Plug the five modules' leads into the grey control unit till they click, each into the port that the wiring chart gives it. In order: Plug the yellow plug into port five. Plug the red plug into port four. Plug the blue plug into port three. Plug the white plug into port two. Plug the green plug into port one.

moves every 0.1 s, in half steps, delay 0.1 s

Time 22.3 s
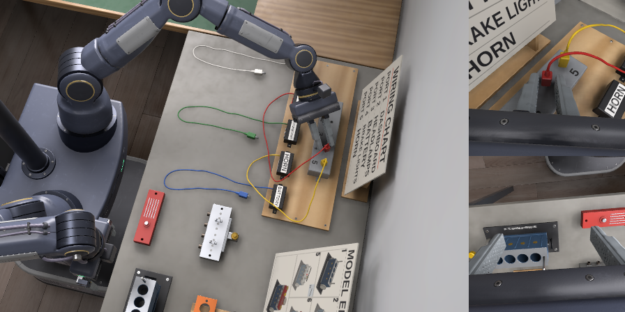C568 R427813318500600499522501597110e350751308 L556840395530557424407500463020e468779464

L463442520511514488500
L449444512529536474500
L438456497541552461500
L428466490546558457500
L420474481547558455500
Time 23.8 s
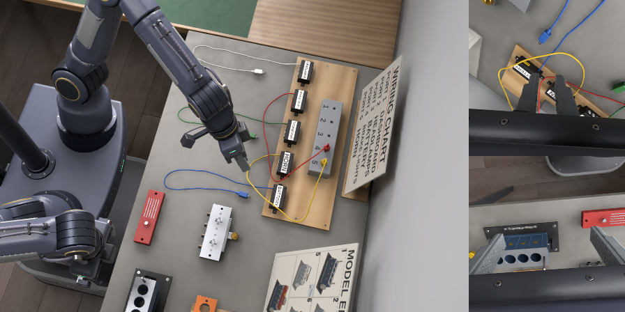C568 R427813318500600499522501597110e350750308 L503830378537589472486535593020e437748452

L467542464546556457500
L484548468539548464500
L502552474525532476500
L509542484512514487500
L506522495
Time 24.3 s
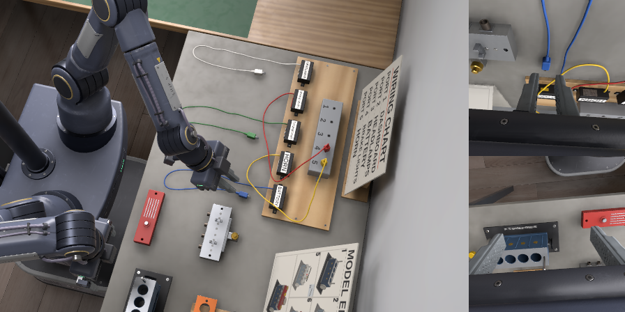C568 R427813318500600499522501597110e350751308 L499842370554583482530501596020e439748439

hold
hold
hold
L510510497500502500500
L518524493499504502500
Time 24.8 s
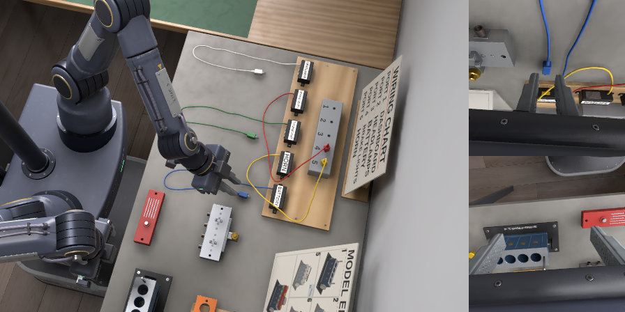C568 R427813318500600499522501597110e350751308 L499844369555582483530500595020e440749436

L522530494
L518526496
L512520497
L507514498
L503506500
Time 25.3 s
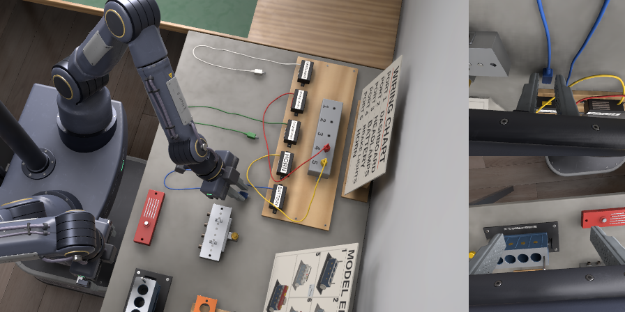C568 R427813318500600499522501597110e350751308 L504851368554582482532500595020e445752432

hold
hold
L499498502500500500480
hold
hold
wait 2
